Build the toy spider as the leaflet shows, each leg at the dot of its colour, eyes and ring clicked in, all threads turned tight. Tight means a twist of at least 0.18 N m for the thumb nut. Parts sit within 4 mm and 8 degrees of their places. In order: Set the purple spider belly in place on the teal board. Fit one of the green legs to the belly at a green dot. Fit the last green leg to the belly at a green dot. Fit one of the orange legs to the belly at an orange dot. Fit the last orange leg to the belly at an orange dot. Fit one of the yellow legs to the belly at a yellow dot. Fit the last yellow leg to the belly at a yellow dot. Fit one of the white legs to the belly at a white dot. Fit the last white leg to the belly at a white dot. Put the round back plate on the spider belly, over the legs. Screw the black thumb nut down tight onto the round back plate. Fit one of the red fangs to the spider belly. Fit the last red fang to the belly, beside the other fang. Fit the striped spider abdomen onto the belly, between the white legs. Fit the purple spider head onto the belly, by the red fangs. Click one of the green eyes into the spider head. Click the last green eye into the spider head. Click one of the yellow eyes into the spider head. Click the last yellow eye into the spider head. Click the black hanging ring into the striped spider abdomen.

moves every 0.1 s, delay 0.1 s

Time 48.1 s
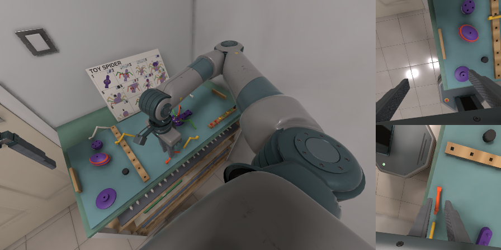C549 R483626318502600502426500568027e540553377 L395591277500600500578500563128e348542208 E461549

R501500500
hold
hold
R502508499
R503517499
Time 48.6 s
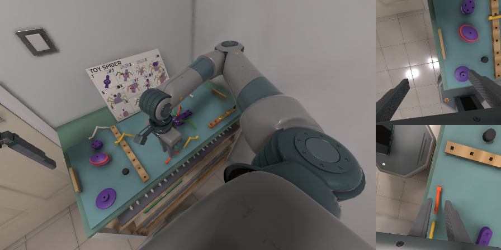C549 R483626318502600502426500568027e541553377 L395591277500600500578500563128e348542209 E461549

R503525499
R503527499
R502524499
R501520499
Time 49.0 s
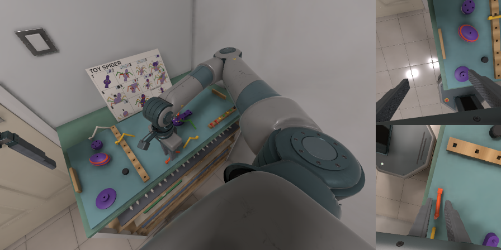C549 R483634318502600502426500568027e541559377 L395591277500600500578500563128e348542208 E461549

R501514500
R500509500
hold
hold
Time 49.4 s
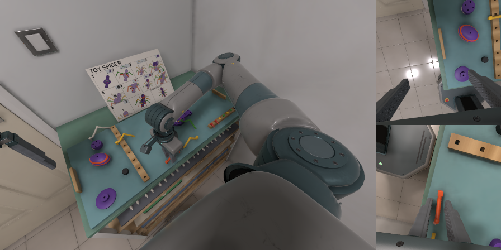C549 R484639318502600502426500568027e542563377 L395591277500600500578500563128e348542208 E461549

R501500499
R501500499500500500473
hold
hold
hold
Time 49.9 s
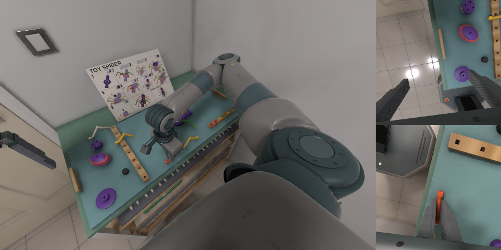C549 R484640318502600502426500568008e542564377 L395591277500600500578500563128e348542209 E461549

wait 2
R501490499
R501479500e502484502
R501464502500501500500e504471503
R503454507500503500500e510464502 Le500499500
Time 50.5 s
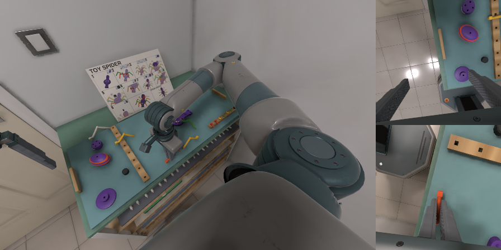C549 R484636318502600502426500568008e542563377 L395591277500600500578500563128e348542208 E461549

R506456518499507500500e524467502
R510464531499511500500
R514478545499516500500
R517489556500519500500
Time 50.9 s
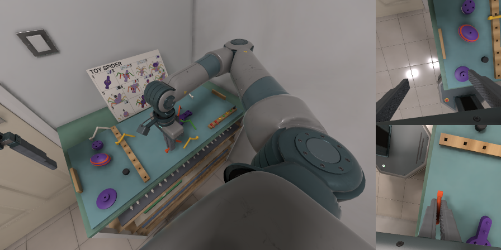C549 R485623325501600501433500574008e549552378 L395592277500600500578500563128e348542208 E461549

R519496563500521500500
R519498565501522501500
R520499566501522501500
R519499565501522500500e540499490
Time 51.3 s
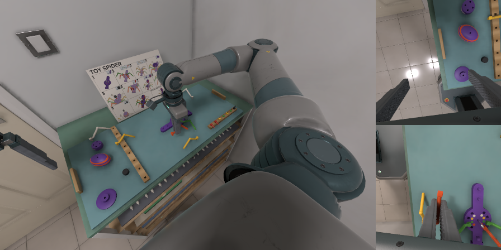C549 R491622346501600499452501588008e568551375 L395592277500600500578500563128e348542208 E461549

R519500565501522500500e531499491
R518501563501522500500e525499492 Le500505502
R517508557501520500500
R514516549501517500500
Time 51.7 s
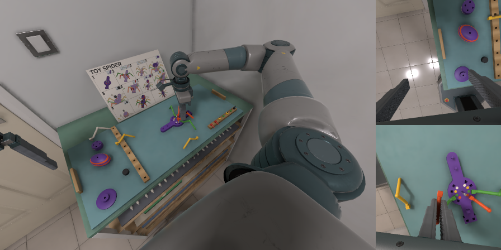C549 R497622367501600499476501597008e580551372 L395592277500600500578500563128e348542208 E461549

R511527536501513500500
R507534524502509500500
R504531513
R502522505
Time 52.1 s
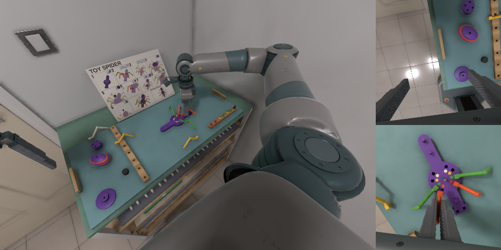C549 R500631380501600499491501600008e584554371 L395591277500600500577500563128e348542208 E461549

R501512501
hold
hold
R500499498
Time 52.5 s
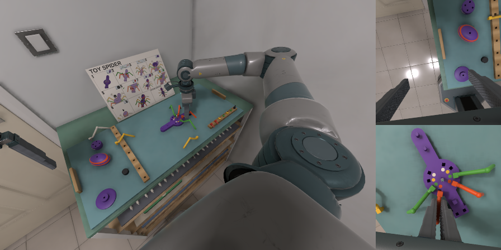C549 R501635381501600500491500600008e584556370 L395591277500600500578500563128e348542208 E461549

hold
hold
hold
hold
R499498499
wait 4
R501501499
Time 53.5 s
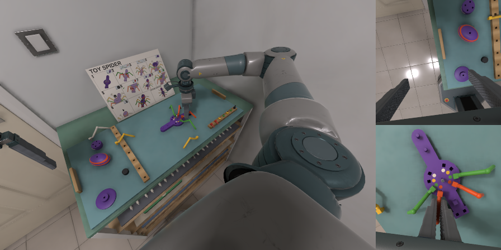C549 R500635380501600500491500600008e584556371 L395591277500600500578500563128e348542208 E461549

R501504499
R501506499
R501506499
R500506499
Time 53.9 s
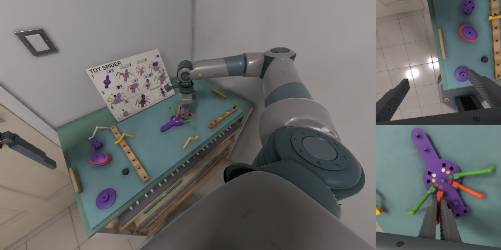C549 R501636380501600500491500600008e584557371 L395591277500600500578500563128e348542208 E461549

R500506499
R500506499
R500504499
hold
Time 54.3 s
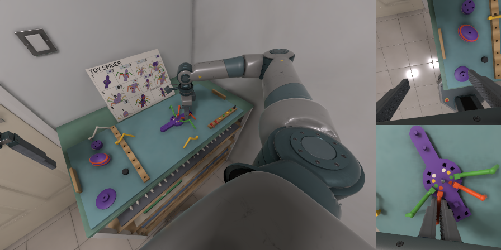C549 R501639380501600500491500600008e584558371 L395591277500600500578500563128e348542208 E461549

hold
hold
R501499499500500500510
R501499499500500500508
hold
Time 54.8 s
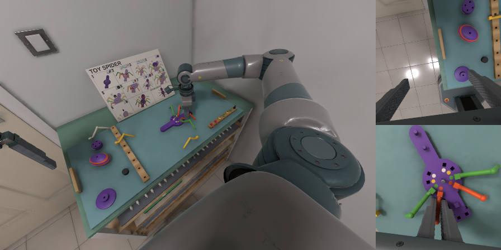C549 R500639380501600500491500600018e584558371 L395591277500600500578500563128e348542208 E461549

R500499499
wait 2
R500490499
R500479499
R500466499500501500500e501485500 Le500501501
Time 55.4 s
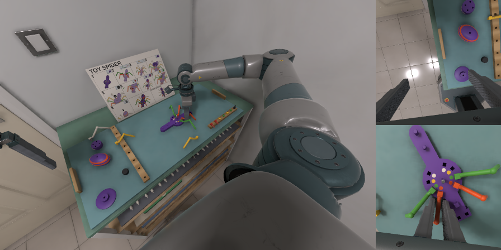C549 R501639380501600500491500600016e584558371 L395591277500600500578500563128e348542208 E461549

R501460498500503500500
R502465494500510500500
R503476489500519500511
R504487482500533500500
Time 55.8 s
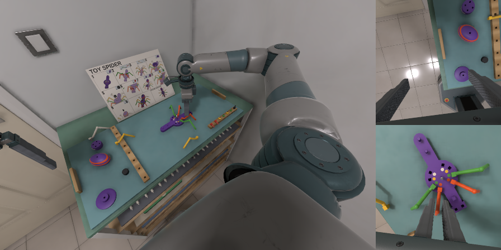C549 R501628380500600500495500600016e585553370 L395591277500600500578500563128e348542208 E461549

R505494476499544499500
R506498472499553499500
R507499470499557499500e505499499
R508499469500559500500e506499498
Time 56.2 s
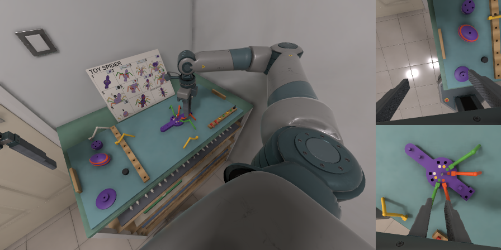C549 R502624373501600500539500592027e587553370 L395591277500600500578500563128e348542208 E461549

R508499469500559500500e506499498
R507499469499559500500e505500498
R507499469499560500500
R507499469499560500500
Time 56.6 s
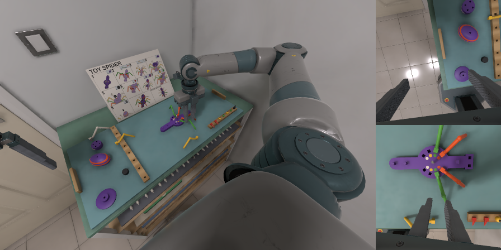C549 R505625364500600499588500547027e589552369 L395591277500600500578500563128e348542208 E461549

R507499469499560500500
R507499469499559500500
R506499470499558500500e503500499 Le500502501
R506499473499553500500e502499499
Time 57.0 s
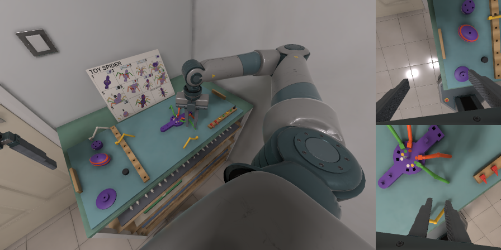C549 R507625354499600499598500480027e591553368 L395591277500600500578500563128e348542208 E461549

R505499477499546500500e501499500
R504501482499535500500e500500500
R503503487499524500500
R502504492499514500500
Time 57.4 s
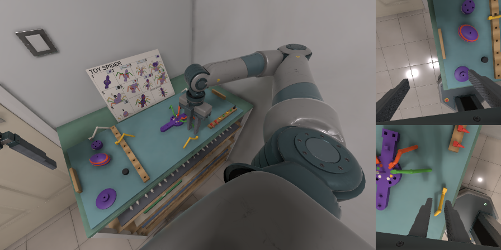C549 R509624346498600499573500431027e592553367 L395591277500600500577500563128e348542209 E461549

R501504496
R501503498500502500500
hold
hold
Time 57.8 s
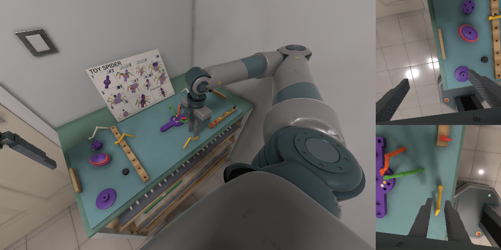C549 R509626344498600498564500423027e592553367 L395591277500600500578500563128e348542209 E461549

hold
R501508499
R501518498
R502526498
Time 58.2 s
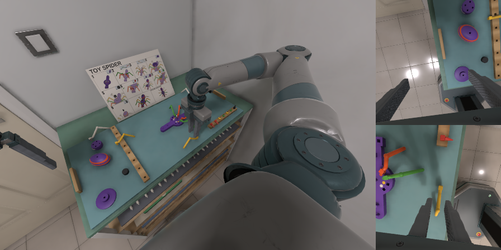C549 R509628344498600498564500423027e592554367 L395591277500600500578500563128e348542209 E461549

R501528498
R501524499
R501520499
R501514499
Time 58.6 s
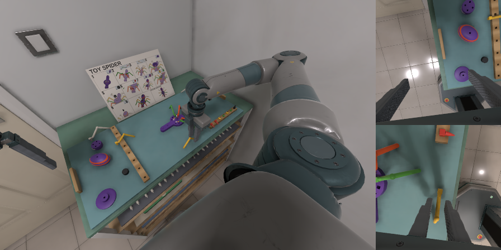C549 R510637344498600498564500423027e592558367 L395591277500600500578500563128e348542209 E461549

R500509499
hold
hold
hold
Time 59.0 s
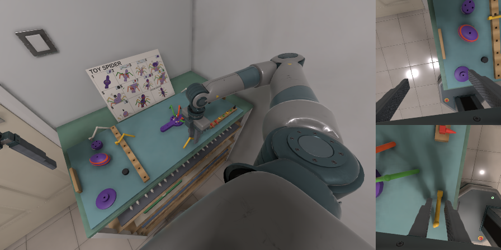C549 R510640344498600498564500423027e592560367 L395591277500600500578500563128e348542209 E461549

R500499499500500500473
hold
hold
hold
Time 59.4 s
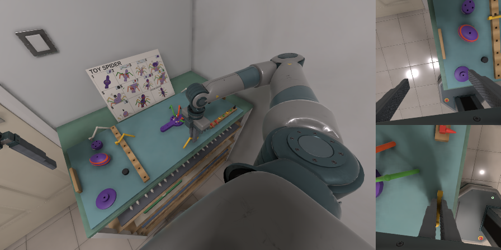C549 R510640344498600498564500423008e592560367 L395591277500600500578500563128e348542209 E461549

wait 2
R501489499
R500478500
R499463501500497500500
R497454504500493500500e498478502
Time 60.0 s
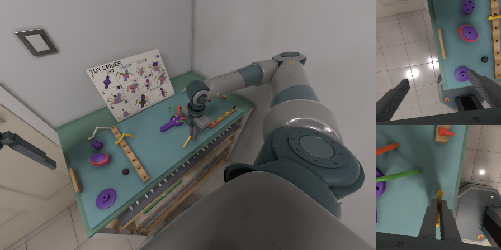C549 R509636344498600498564500423008e592559367 L395591277500600500578500563128e348542209 E461549

R492455510500482499500
R487464518501470499500
R481478525501457499500
R477489531501448500500
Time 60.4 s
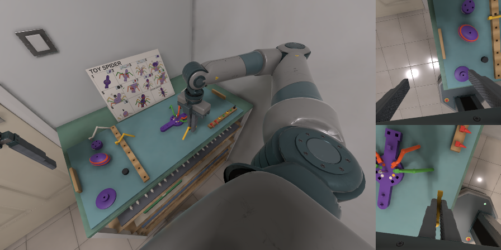C549 R507622348499600498580500440008e591552368 L395591277500600500577500563128e348542209 E461549

R475496534501443500500
R474500535502442500500e475499510
R476507532502446500500e476501509
R479515528502453501500e479504507
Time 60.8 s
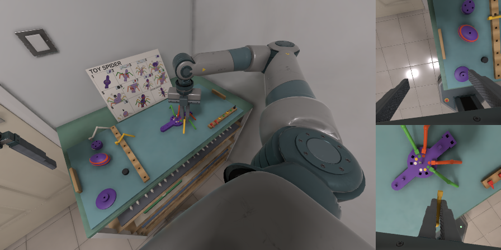C549 R498621359500600498600500500008e583552371 L395591277500600500578500563128e348543208 E461549

R485527520501465501500
R490534514501475501500
R495532507501486501500
R498524503
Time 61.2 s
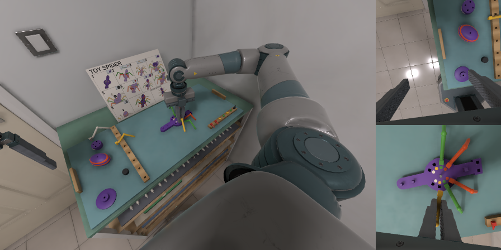C549 R493630366500600499592500539008e578554373 L395591277500600500578500563128e348542208 E461549

R500513500
hold
hold
R500499499
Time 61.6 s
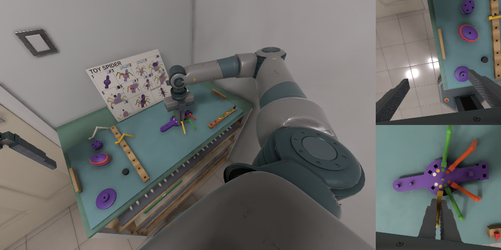C549 R493635367500600500591500542008e577557373 L395591277500600500578500563128e348542208 E461549

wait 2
R500500499
R501502498500499500500
R501505498
R501506498
R500506499
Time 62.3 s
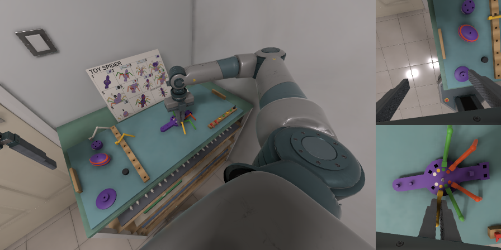C549 R493636367500600499591500542008e577558373 L395591277500600500578500563128e348542208 E461549

R500506499
R500507499
R501506499
hold
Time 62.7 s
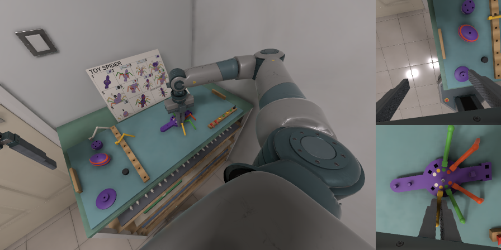C549 R493638367500600499590500543008e577559373 L395591277500600500578500563128e348542208 E461549

hold
hold
hold
R500500499500500500510
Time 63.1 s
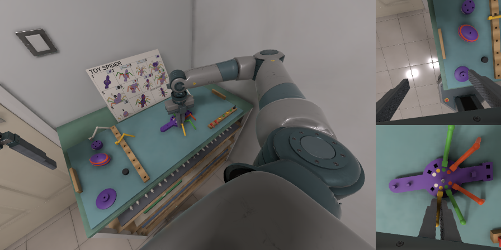C549 R493639367500600500590500543008e577559373 L395591277500600500578500563128e348542209 E461549

R500500499500500500508
hold
hold
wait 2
R501489499 L496499495
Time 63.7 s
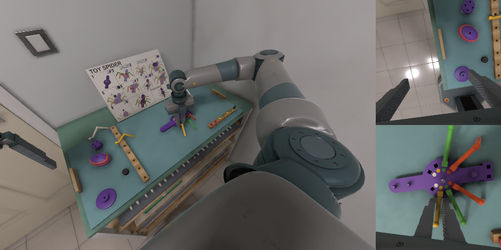C549 R493639367500600500590500543016e577559373 L395591277500600500578500563128e348542208 E461549

R500478499 L490499489
R499465499 L478499479
R497459498500498500500e495480502 L467499469
R488465495500492500500 L456500461
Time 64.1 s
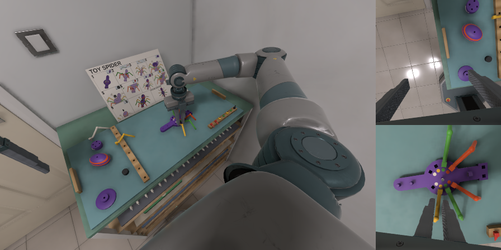C549 R492632367499600500590501543016e577557372 L390591273500600500578500563128e347543204 E461549

R477476491500484500511 L450500456
R461488485500473499500 L447500453
R447495481500464499500 L448499454
R438498478500457500500 L453499458e508504445
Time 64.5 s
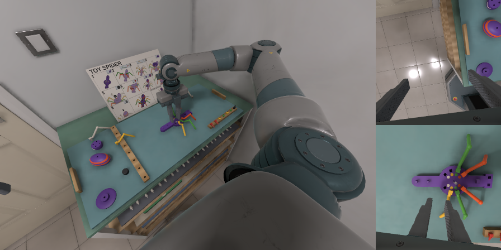C549 R484624364500600499580500560027e571552375 L374591259500600500578500563128e347546184 E461549

R434499477500454501500 L461500464
R433499476501453501500 L472500474
R433500476501454501500 L482499482500500501500
R433500476500454501500 L491499491
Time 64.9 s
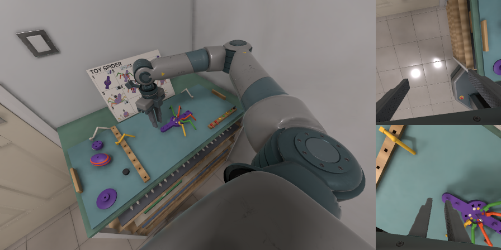C549 R462625357500600500538500592027e548553378 L361592248501600500578499563128e350548168 E461549

R433500477500454502500e430500491
R433499477500453502500
R435499477500454502500
R440498478500458501500
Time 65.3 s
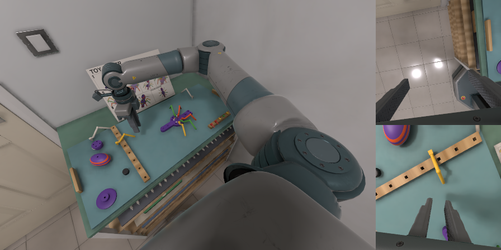C549 R439625349500600500485500599027e524552375 L360592246500600500578500563128e351548165 E461549

R448499481500463501500
R461500486500472502500
R473502490500480502500 L502498500
R486503495500489501500
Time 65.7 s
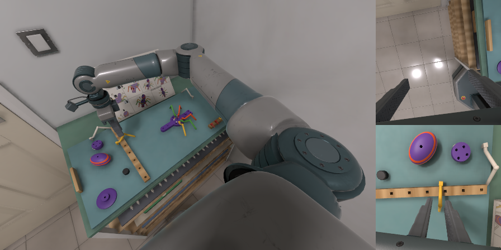C549 R423625343500600499447501585027e505553369 L360592246500600500578500563128e352548165 E461549

R494503497
R499502499
hold
R501500500500500501500
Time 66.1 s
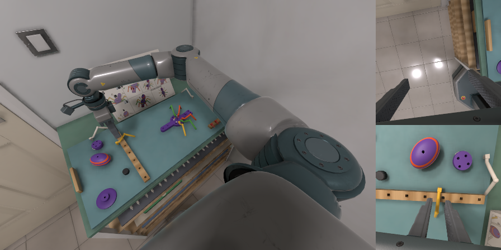C549 R420626342500600499442501581027e502554367 L360591246500600500578500563128e351548165 E461549

hold
hold
hold
hold
hold
